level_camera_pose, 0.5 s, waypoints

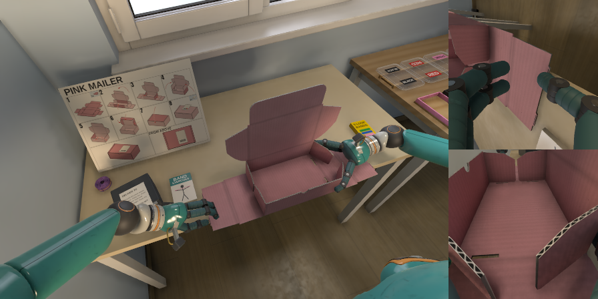R 260 622 408, -94 23 -25, -26 -2 96, 126, tips 0 -91 135, 12 80 142, -12 80 142. L -93 610 242, 70 67 24, -61 74 -28, 29, tips 0 24 145, 12 -22 147, -12 -23 147. Base. Camera 657, -6 78 62, 100 8 0
R565656352406523475474498596126t500500500i500500500m500500500 L477653310570567524439574472029t500500500i500500500m500500500 B500500500

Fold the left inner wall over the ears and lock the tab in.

R565657352406524475473498596126t500511506i500487505m500494502 L479662308575562524440578483030t500501500
